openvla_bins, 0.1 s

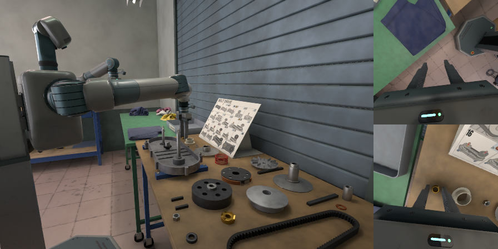R -19 81 1283, 1 98 21, 53 18 -83, 41. L -508 -167 1362, 1 98 21, -17 21 -96, 56. Base. Camera 1188, -1 -98 -21

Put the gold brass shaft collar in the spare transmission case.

128 128 128 128 128 128 1 128 128 128 128 128 128 111 128 128 128
